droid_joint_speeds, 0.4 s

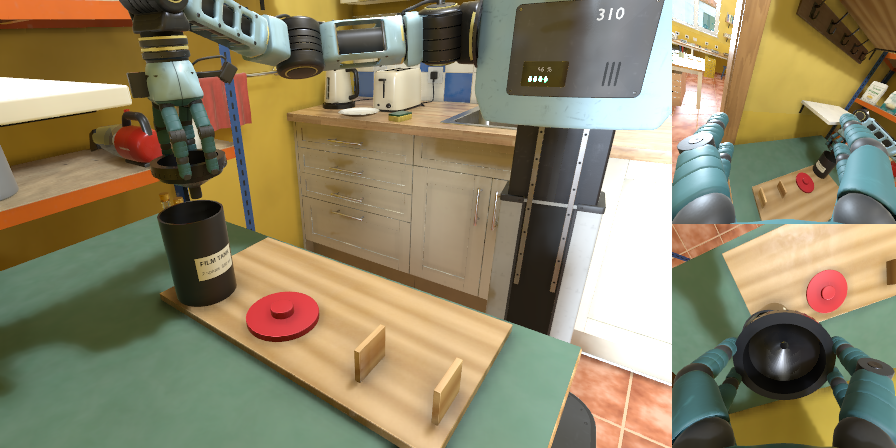R joints 81 59 -60 65 77 -108 -59, 530 -465 256, 0 1 -100, 47 88 1, 92, tips 19 -54 131, 19 55 132, -19 55 131, -19 -54 132. L joints 44 44 -7 135 -116 63 -51, 486 122 507, 75 -65 -7, -59 -72 35, 112, tips 19 66 131, 19 -66 131, -19 -66 131, -19 66 131. Torso joints 773. Base. Camera 921 17 410, -78 -47 -42, -50 87 -5

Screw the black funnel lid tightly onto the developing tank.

[-0.01, 0.05, -0.13, -0.06, 0.06, 0.12, -0.12, 0.31, 0.000, 0.000, 0.000, 0.000, 0.000, 0.000, 0.000, 0.000, 0.000, 0.000, 0.000, 0.000, -0.01, 0.00, 0.00, 0.00, 0.00, 0.00, 0.00, 0.00, 0.000, 0.000, 0.000, 0.000, 0.000, 0.000, 0.000, 0.000, 0.000, 0.000, 0.000, 0.000, 0.001, 0.000, 0.000, 0.000]
